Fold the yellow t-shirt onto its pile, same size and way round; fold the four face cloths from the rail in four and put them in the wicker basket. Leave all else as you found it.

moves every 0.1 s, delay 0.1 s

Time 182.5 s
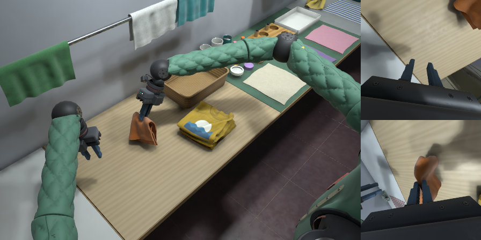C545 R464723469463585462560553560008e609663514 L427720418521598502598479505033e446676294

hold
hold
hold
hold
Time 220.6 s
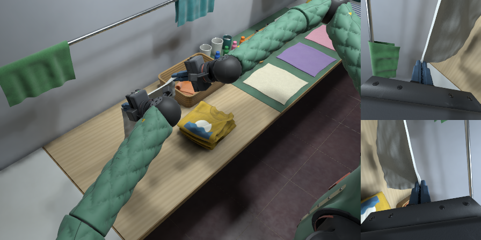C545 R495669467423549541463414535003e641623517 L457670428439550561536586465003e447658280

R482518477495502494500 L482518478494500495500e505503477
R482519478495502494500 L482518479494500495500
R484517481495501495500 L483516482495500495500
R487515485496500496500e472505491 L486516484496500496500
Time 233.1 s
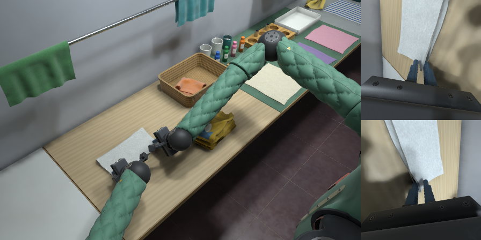C545 R478751460454573550448432552015e593656504 L442751420451573547552568449015e450685272

R511494489e497499498 L512494489
R515491486500500500503e499497499 L515492486500499499503
R515484489497504498500e500494500 L512486490498496497500e499495503
R511478497494508496505e502493501 L507481497496492494500e496492515
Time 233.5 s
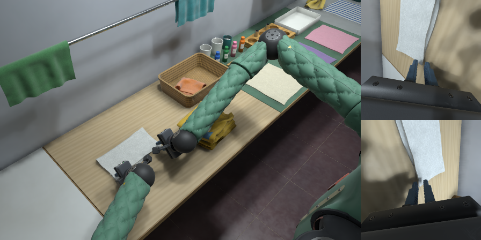C545 R483749456454573550448432552015e593654504 L446749415451574547553568449018e451684268

R509470503492510495500e504489502 L503476505495490493500e493489524
R509470505491510495504e507490503 L502478508494489492505
R510468506491510495500e508489503 L501476511494488492500
R511469508491511495500 L501478511494488492500
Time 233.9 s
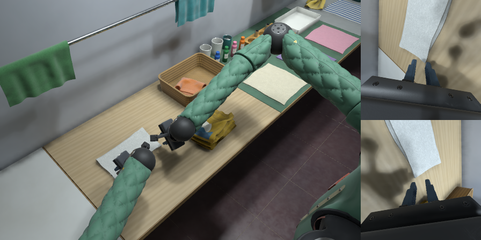C545 R486737457466582547452442566024e596649506 L447740417453582534567558454023e449680274

R511476508491512496500 L502484511495488492500
R510482509491513497503 L502488511496487493500
R510486511490513498500 L502491512498486493500
R510487512490513499500 L503494512499487493503
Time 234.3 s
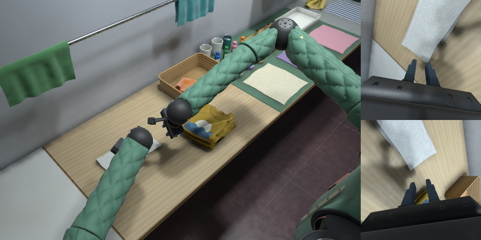C545 R490728460478589540462454580027e601646508 L447734422458588521580547464023e447677286

R511488513490513499500 L502494512499487494500
R511488514490513499503e511504506 L503493512499487494500
R510489515490513499500 L503494512499487494500
R510489516491513499500 L503495513499487493500
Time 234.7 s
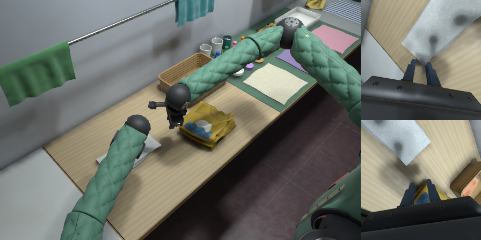C545 R494724466487594530478467592030e608647512 L448732427463592512590538480026e446678295

R510491517491513498500 L504496514499487493500
R510491517490513498503 L504495514500487494500
R511491518490513499500 L505496514499486494503
R511492518490513499500 L505496514499486494500
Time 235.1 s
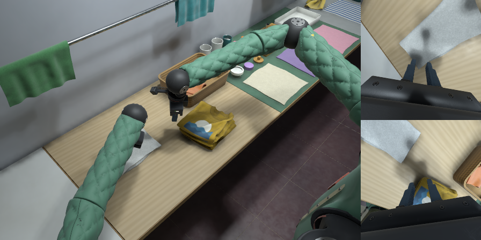C545 R498721473494598518495481598033e614648515 L449731433471595505596529497026e446679304

R510493517490513499500 L506496515499487493500e502504529
R510495517490513499503 L506497515500487493500e502502526
R510496516491513499500 L508497516500487494500e503505527
R510497515491513499500 L509498517499487494500e504508529
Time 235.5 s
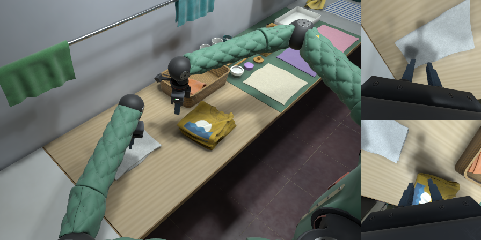C545 R501718481497600505514495599036e622651518 L450731439480598499597520516029e446679313

R510497515491513500500 L510499518499487495500e505509531
R510498515491513502503 L510500519500486497500e505508529
R509499515492514504500 L513504521501486499500e506509531
R510500514493514504500 L514508522501486500500e507511532
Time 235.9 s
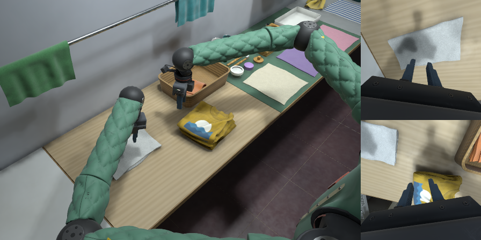C545 R505718487496600493532508594039e629654520 L454731447487599495593514534029e447681322

R509499514493513504500 L514511523500486500500e508511532
R508499514493513504500 L515514525500486499503
R507501513493513504500 L516516525501488499500
R507501512493513504503e514511503 L517517525501488500500
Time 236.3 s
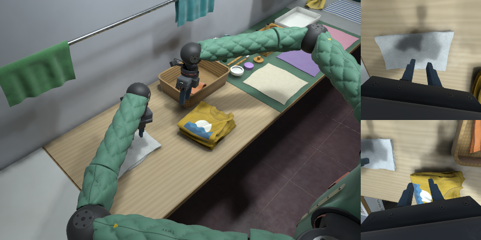C545 R508718493489598485549519585039e638658523 L460737457489599493584513552029e450685334

R507501511493512504500e515511503 L516517524501488500500
R507501510494511504504e513509502 L516517523500489500500
R507502509495510503500 L515516520500490500500
R505502508496508503500 L513515517501491500500
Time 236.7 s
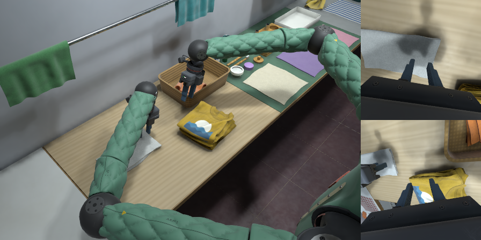C545 R511720498480595478561530573043e647661524 L466745467490599491575513565032e454689345

R502499505497506502500 L509507513501494500500
R502500502498504501500 L505505506501497500500
L503502502500499500500
L500500499500499500500
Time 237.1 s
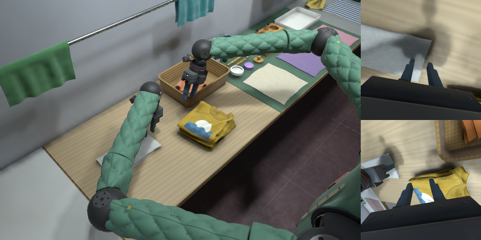C545 R512720500476594476566534567043e651663525 L470748472491599492569512571032e457693351

hold
R500499499
hold
hold
R500498498
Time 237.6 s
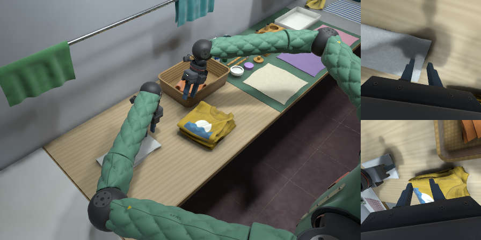C545 R512720501476594476566534567043e651663525 L470749473491599491569513571032e457693351

R499499497 L499499498
hold
hold
hold
L501499498
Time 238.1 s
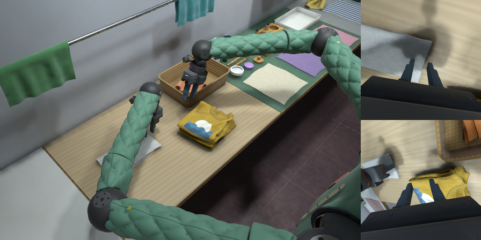C545 R511721500476594476566534567043e651664525 L469749472491599491569513571032e457694351

L501501498
L501503498
L502504498
L502504498
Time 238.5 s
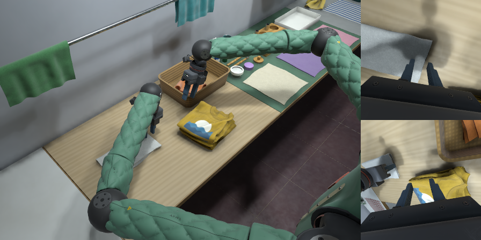C545 R511721500476594476566534567043e651664525 L470750472491599491569513571032e457694351

L502504498
L502504498e503503504
L502504497501501499500e502502504
L502504497
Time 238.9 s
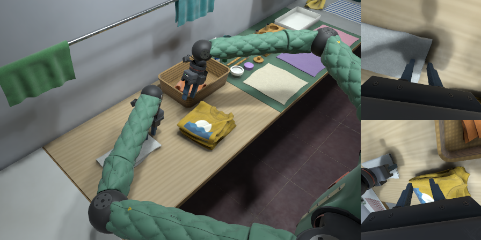C545 R511721500476594476566534567043e651663525 L470752472491599491569512571032e457695351

L502504498
L502503499
L501502499
L501501498
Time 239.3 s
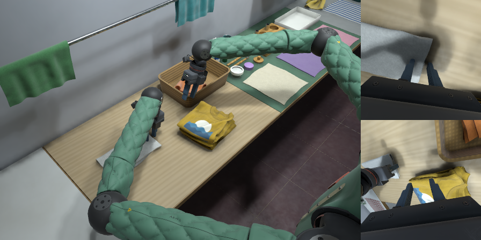C545 R511721500476594476566534567043e651663525 L471754471492599492570512571033e457696350

L501500498500500500494
L500500498
L499500497499500501490
L499500497498500501500
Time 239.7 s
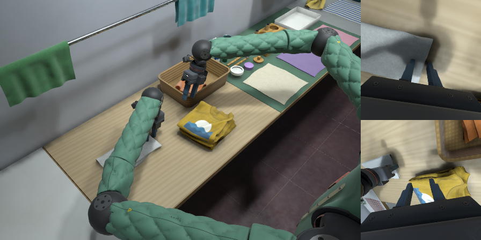C545 R511721500476594476566534567043e651663525 L471754471491599492570512571023e457696350

L499500497498500502492
L498500496498499502500
L498500496497500502497
L498500496497500503500
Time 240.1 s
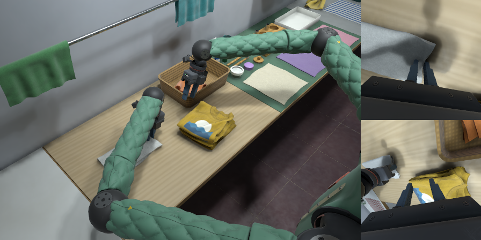C545 R511721500476594476566534567043e651663525 L470754470488599489569516571013e457695351

L498501496496500504494
L497500495494500506494
L498501496492500507500
L498501497494500506500
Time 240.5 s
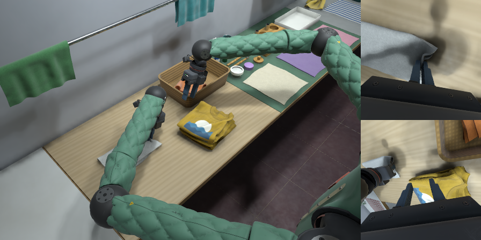C545 R511721500476594476566534567043e651663525 L469754469482597482568526569006e458693354

hold
hold
hold
hold
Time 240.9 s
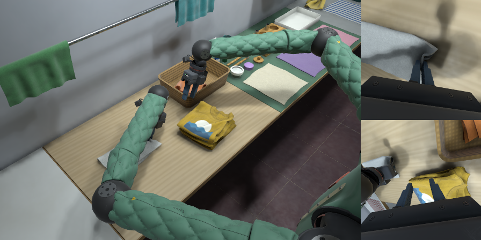C545 R511721500476594476566534567043e651663525 L469754469478595478567531568006e459692356

L500501498
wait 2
L499499497501500499500
L498496496
L496492494502500498500
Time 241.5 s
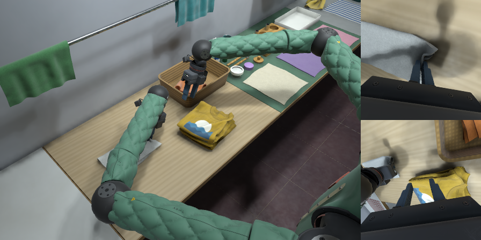C545 R511721500476594476566534567043e651663525 L469754469479595479567530568006e459692356

L495487493503500497490
L493482491505500495500
L492480490505500494500
L490480488505499494500
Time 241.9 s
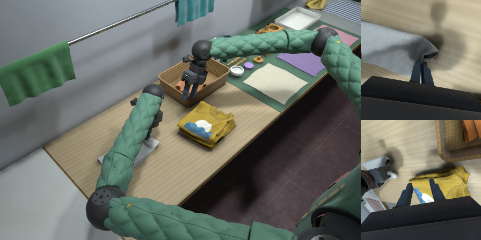C545 R511721500476594476566534567043e651663525 L466748466484597484568523569004e456691351

L490482489505500495500e494496484
L490483489506500494500
L489482488507500493500
L489485487507500493500
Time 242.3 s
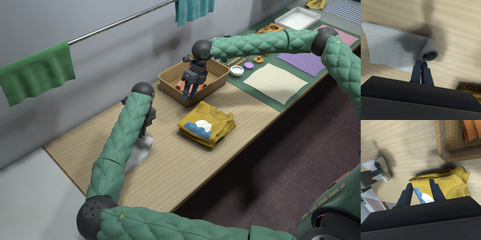C545 R511721500476594476566534567043e651663525 L462741462492599491569512571004e453689342

L488484487507500493500
L489484487507500493500
L488484486507500493500
L488486486507500493500
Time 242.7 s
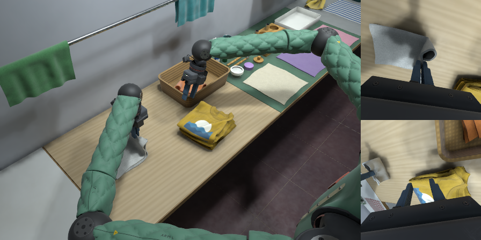C545 R511721500476594476566534567043e651663525 L457735457501600501570498572004e450689331

L488488486507500493500
L487490486508500493500
L486492485508500492500
L487496484508500492500
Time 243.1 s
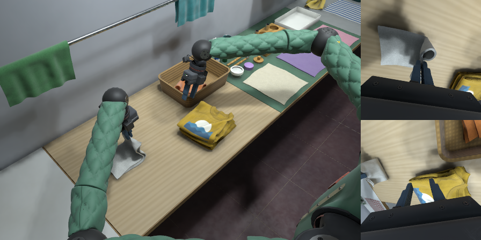C545 R511721500476594476566534567043e651663525 L452731451511599512569484571004e449691320

L487501485508500492500e500509478
L488505486509500492500
L487508486509500491500
L488510486508500492500
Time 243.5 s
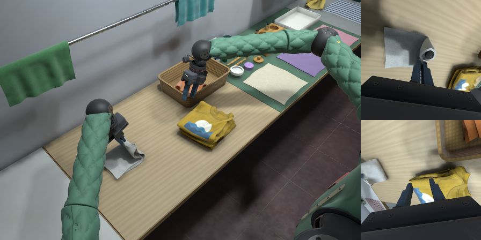C545 R511721500476594476566534567043e651663525 L446732445522595523566468568004e448694309

L489511487508500492500
L490511487508500492500
L490511487508500493500
L489512487507500493500
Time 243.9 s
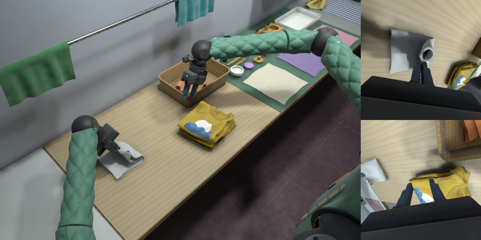C545 R511721500476594476566534567043e651663525 L441737440533588533562453563004e450700299

L488512487506500494500
L489512488506500494500
L489512488506500494500
L490513488506500494500
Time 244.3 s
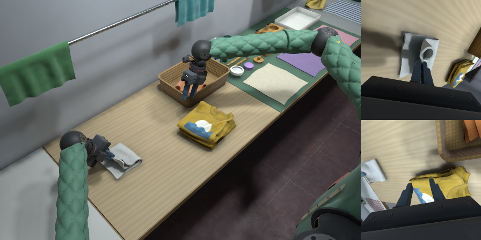C545 R511721500476594476566534567043e651663525 L436743435540582541557442559004e451704292

L491513489506500495500
L492512490505499496500
L493511492504499496500
L495507494503500497500
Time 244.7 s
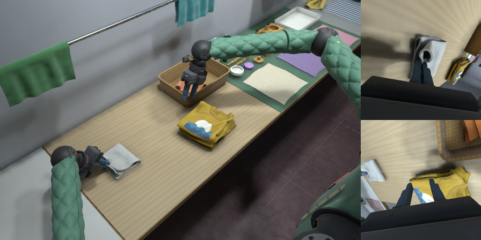C545 R511721500476594476566534567043e651663525 L432749430546576547553434554004e453709287

L497504496502500498500
L500501498501500499500
hold
hold
